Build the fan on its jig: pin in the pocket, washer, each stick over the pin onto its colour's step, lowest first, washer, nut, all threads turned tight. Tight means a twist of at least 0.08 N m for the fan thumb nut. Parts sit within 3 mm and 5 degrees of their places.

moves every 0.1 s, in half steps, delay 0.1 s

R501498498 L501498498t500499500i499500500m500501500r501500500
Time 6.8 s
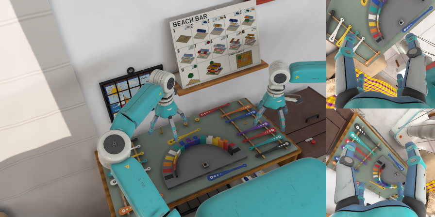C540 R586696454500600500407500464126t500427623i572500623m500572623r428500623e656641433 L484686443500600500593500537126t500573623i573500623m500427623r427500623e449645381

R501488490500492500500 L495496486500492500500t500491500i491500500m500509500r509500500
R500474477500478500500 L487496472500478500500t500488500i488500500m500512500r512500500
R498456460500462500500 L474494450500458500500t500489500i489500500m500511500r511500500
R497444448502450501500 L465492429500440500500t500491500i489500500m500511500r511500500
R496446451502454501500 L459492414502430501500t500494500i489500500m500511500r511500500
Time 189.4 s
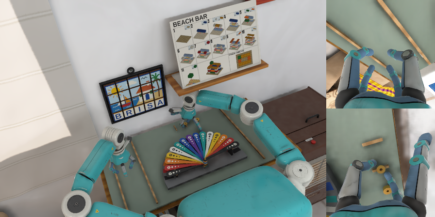C540 R501757520483598513562501579026t500481624i592500612m500521624r401500606e575710480 L430744441500600500594500534045t500529623i530500623m500471623r471500623e405704374

Rt500506500m500494500
Rt500506499m500494499
Rt500506499m500493499r502500502
Rt500506500m500494500
Rt500502499i504500497m500495498r503500503
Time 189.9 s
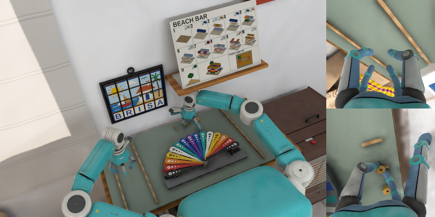C540 R501757520483598513562501579014t500487624i592500612m500515624r402500606e575710480 L430744441500600500594500534045t500529623i530500623m500471623r471500623e405704374

R502492499498500506500i502500498r504500504
R506488500494502513500i501500499r504500504
R510486501488506522500m500497498r504500504e540498515
R513484499485506527500i497500502
R515484500484506531500
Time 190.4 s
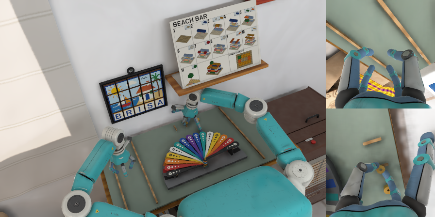C540 R503755520470595506563516576014t500487623i593500611m500515623r406500610e583710483 L429744441500600500594500534045t500529623i530500623m500471623r471500623e405704374

R514482502483506533500
R514482502483504533500
R516482502485504533500
R517480505489502534500
R520478503493498535500
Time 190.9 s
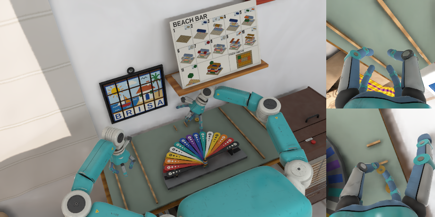C540 R506750521442581494556545569014t500487623i590500613m500515623r406500611e600716488 L430744441500600500594500534045t500529623i530500623m500471623r471500623e405704374

R522472495501496535500
R526466488512494534500
R532460473528488528500
R536454460543482518500
R534448443549480503500
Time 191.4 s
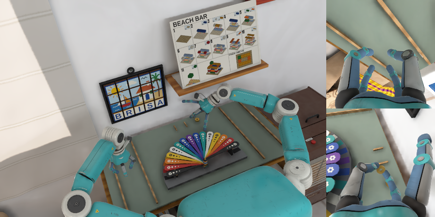C540 R513741517423563499536545582014t500487623i590500613m500515623r406500611e621719487 L430744441500600500594500534045t500529623i530500623m500471623r471500623e405704374

R531444432549480488500e542442476
R522450431540480475500e516436477
R516456434527482468500e494440482
R510466430516486465500
R507474421507490465500
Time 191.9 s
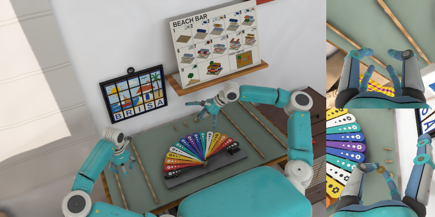C540 R520730499437577509525509596014t500487623i590500613m500515623r406500611e624703482 L430744441500600500594500534045t500529623i530500623m500471623r471500623e405704374

R503490410502494463500
R501502403497496464500
R500510399496498468500
R501514397496500470500e452462487
R498518398493502471500e446462484
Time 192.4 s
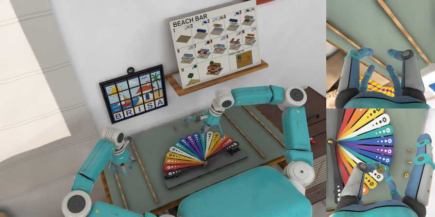C540 R521732473464593507524502597014t500487623i590500613m500515623r406500611e612692478 L430744441500600500594500534045t500529623i530500623m500471623r471500623e405704374

R498520400493502471500
R499520409495502474500
R499516419495502478500
R499512440496500484500
R500508461496500491500
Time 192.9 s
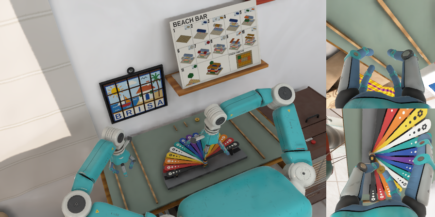C540 R522738451486599504526500597014t500487623i590500613m500515623r406500611e598686474 L429744441500600500594500534045t500529623i530500623m500471623r471500623e405704374

R501502480497500495500
R500498492
hold
hold
hold
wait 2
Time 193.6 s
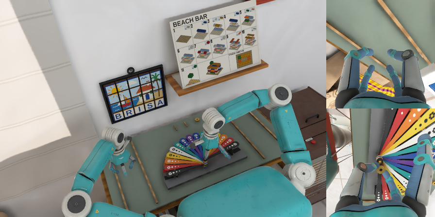C540 R522738448488599502526501597014t500487623i590500613m500515623r406500611e596686474 L430744441500600500594500534045t500529623i530500623m500471623r471500623e405704374

R493506494
R488514491501500498500
R492514492
R497508495
R499502498
hold
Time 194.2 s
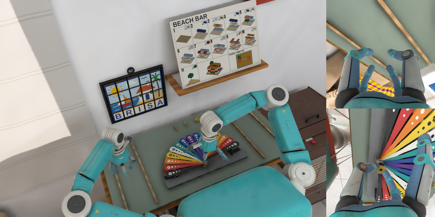C540 R520741447489599503526500597014t500487623i590500613m500515623r406500611e593687474 L430744441500600500594500534045t500529623i530500623m500471623r471500623e405704374

R501498498
hold
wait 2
R502500501
R502504501
hold
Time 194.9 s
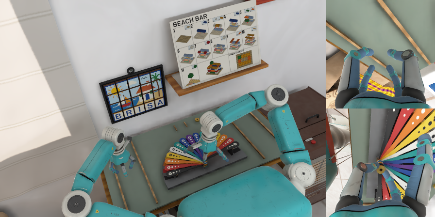C540 R520742447489599503526500597014t500487623i590500613m500515623r406500611e594687474 L430744441500600500594500534045t500529623i530500623m500471623r471500623e405704374

hold
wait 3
R501498498
R501500498
R501502498
R501502498
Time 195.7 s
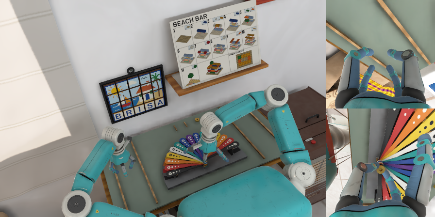C540 R520743447489599503526500597014t500487623i590500613m500515623r406500611e594687475 L430744441500600500594500534045t500529623i530500623m500471623r471500623e405704374

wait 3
Rt500502499m500499499
Rt500499500m500499500
Rt500498500m500501500
Rt500497500m500503500
R501496498t500496500m500504500
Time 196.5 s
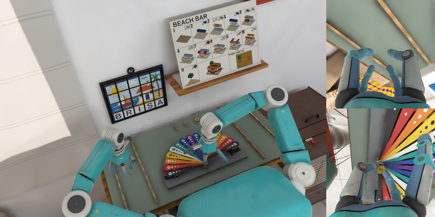C540 R520743447489599503526500597017t500485624i590500613m500515624r406500611e593687475 L430744441500600500594500534045t500529623i530500623m500471623r471500623e405704374

R501492498t500492500i502500499m500508500r499500499
R502476499t500491500i504500497m500508500r498500498e504488493
R501462504i504500497e509482490
R501460529506496502500i503500497r498500498
R500468562511490505500
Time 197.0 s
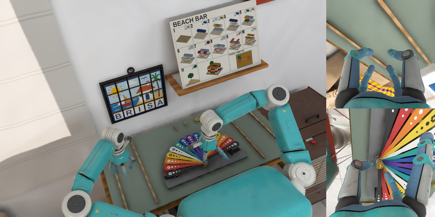C540 R520738448489599503526500597035t500476623i594500611m500524623r405500610e595685473 L430744441500600500594500534045t500529623i530500623m500471623r471500623e405704374

R502482587517486507500i502500498
R502492600519484507500
R501500604521482506500
R501504604523482506500e524518512
R499508603523484506500e522518512
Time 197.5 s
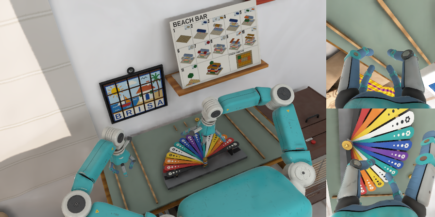C540 R520735474481597517512485598036t500475623i596500608m500525623r404500609e602690477 L430744441500600500594500534045t500529623i530500623m500471623r471500623e405704374

R499510603524484504500e517522513
R501518604524482502500
R500524599524482502500
R501536591522484502500
R500546585520486501500
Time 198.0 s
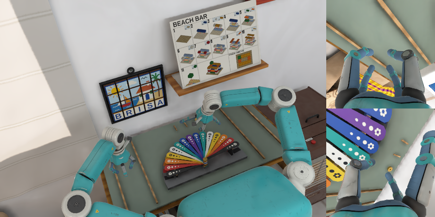C540 R519740502474591533497465594036t500475623i596500608m500525623r404500609e606698482 L430744441500600500594500534045t500529623i530500623m500471623r471500623e405704374

R500550577514492502500
R500546568
R499532558495506505500
R500520546486510507500
R500508531482512504500
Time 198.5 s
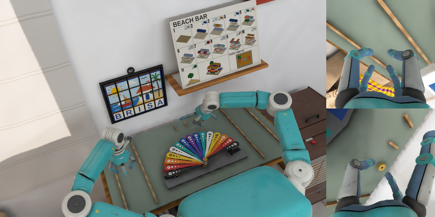C540 R518752522471588536496461592036t500475623i596500608m500525623r404500609e605707485 L430744441500600500594500534045t500529623i530500623m500471623r471500623e405704374

R497500518485510502500
R498496506
R502496501498502501500
hold
hold
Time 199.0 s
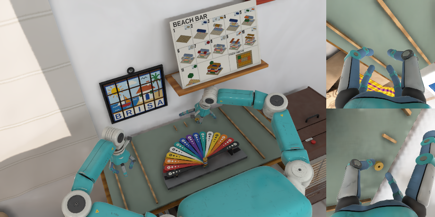C540 R518753525471591530502469595036t500475623i596500608m500525623r404500609e603708486 L430744441500600500594500534045t500529623i530500623m500471623r471500623e405704374

hold
R501500502497500497500
R500504506492500492500
R498510506487500486500
R499512504482500481500
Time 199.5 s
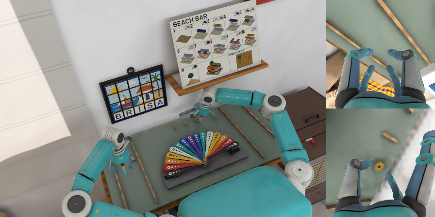C540 R518755527476594525500475597036t500475623i596500608m500525623r404500609e598709486 L430744441500600500594500534045t500529623i530500623m500471623r471500623e405704374

R499512504480500480500
R498510501478500480500
R498506499480500480500
R498502499484500483500
R500502500489500489500
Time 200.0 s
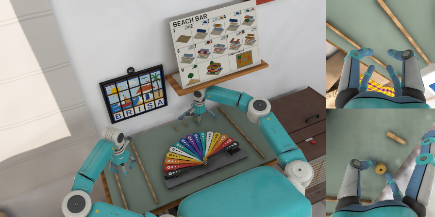C540 R518757527494600507497492600036t500476623i596500608m500525623r404500609e581712483 L430744441500600500594500534045t500529623i530500623m500471623r471500623e405704374

R500500500494500492500
R501500498497500495500
R501498498
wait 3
R502498501t500504501m500494500
Rt500504500
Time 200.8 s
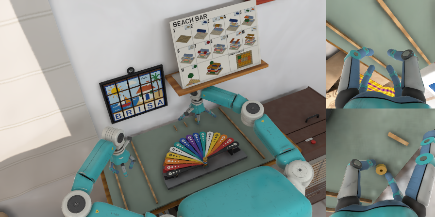C540 R518758527498600504497496600035t500476623i596500608m500525623r404500609e577713482 L430744441500600500594500534045t500529623i530500623m500471623r471500623e405704374

Rt500505500
R499500502t500506500m500494500
Rt500505500m500494500
R501498498t500505500m500494500
R501494498506498502500t500502499m500498499
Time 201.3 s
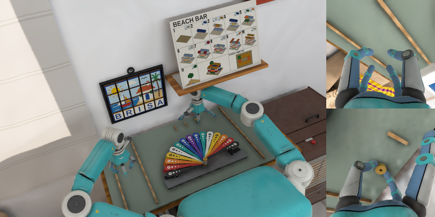C540 R518757527498600504497496600021t500483624i596500608m500517624r404500609e577713482 L430744441500600500594500534045t500529623i530500623m500471623r471500623e405704374

R501490498514496502500t500504498i499500501m500493497r501500501
R500488494524494504500t500508496i497500503m500488494r504500504
R499486489531492508500t500510495i495500504m500485492r505500504
R501486488534492511500i495500504r505500504e565468505
R502486486534492513500i495500504r505500504
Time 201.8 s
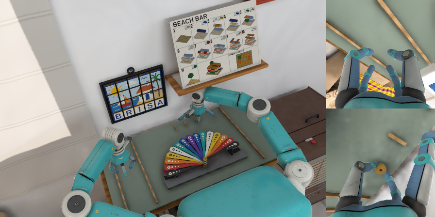C540 R517756526493597523492477597018t500484623i593500611m500516623r408500612e589707484 L430744441500600500594500534045t500529623i530500623m500471623r471500623e405704374

R501482482534490513500i495500504r505500504
R502480478534486513500i494500504r506500504
R501472465533480509500
R499462448530474504500i494500504r505500503
R501452428521468491500i494500503r506500503
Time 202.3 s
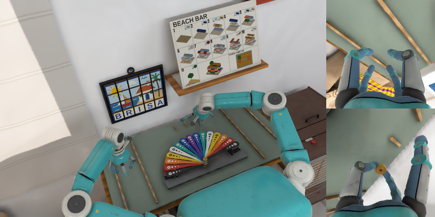C540 R518751520478584549484447583018t500484623i585500617m500515623r415500617e603700483 L430744441500600500594500534045t500529623i530500623m500471623r471500623e405704374

R500448413510460480500
R498452406499456471500i494500503m500487494r505500503
R500460407492456469500i495500503r505500503
R499470409488454468500
R501478411485454469500
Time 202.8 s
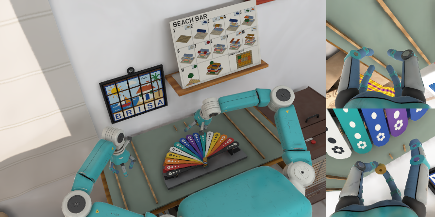C540 R518739497478587543443452567018t500484623i578500621m500515623r422500621e603692478 L430744441500600500594500534045t500529623i530500623m500471623r471500623e405704374

R500484413484454473500e480482489
R500488413484454475500
R500490413483452477500
R500492413481452478500
R500492413480452480500
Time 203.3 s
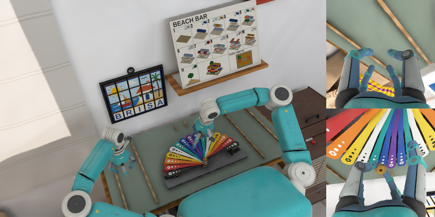C540 R519737473486597522410479539018t500484623i576500622m500515623r424500622e597689476 L430744441500600500594500534045t500529623i530500623m500471623r471500623e405704374

R500492415481450485500
R500494421482454489500e476502498
R500498430484460492500
R500498444487470493500
R499500465491480495500
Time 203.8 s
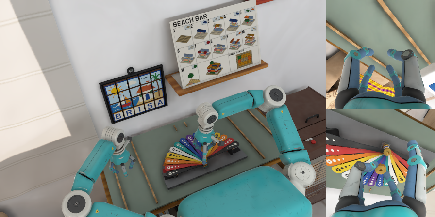C540 R519736451494600501400494500018t500484623i576500622m500516623r424500622e590690476 L430744441500600500594500534045t500529623i530500623m500471623r471500623e405704374

R500498484494490498500
R500498494
hold
hold
hold
R505506495501500498500
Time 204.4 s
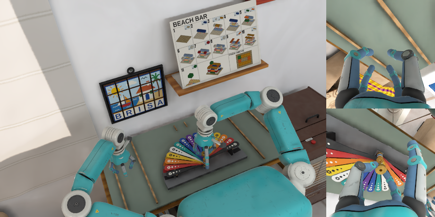C540 R519736448496600498400495494018t500484623i576500622m500516623r424500622e589691476 L430744441500600500594500534045t500529623i530500623m500471623r471500623e405704374

R508516492501500496500
R506516491501500496500
R502510494
hold
R501500498
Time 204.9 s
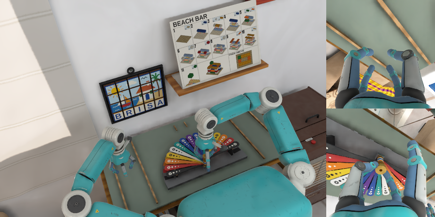C540 R520740447498600498400498494018t500484623i576500622m500516623r424500622e589692477 L430744441500600500594500534045t500529623i530500623m500471623r471500623e405704374

hold
hold
R501500498
R498502499
R498502499
hold
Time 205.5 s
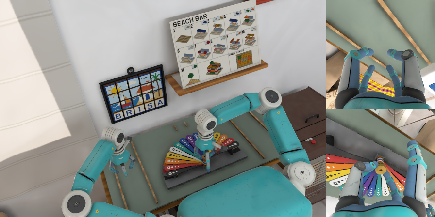C540 R520741447498600498400498494018t500484623i576500622m500516623r424500622e588692477 L430744441500600500594500534045t500529623i530500623m500471623r471500623e405704374

hold
hold
hold
R501498498
R502500499
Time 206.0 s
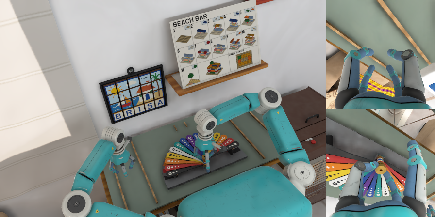C540 R520741447498600498400498494018t500484623i576500622m500516623r424500622e588692477 L430744441500600500594500534045t500529623i530500623m500471623r471500623e405704374

hold
R501500498
hold
hold
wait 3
R501500498500506500500t500513494m500481490r499500499
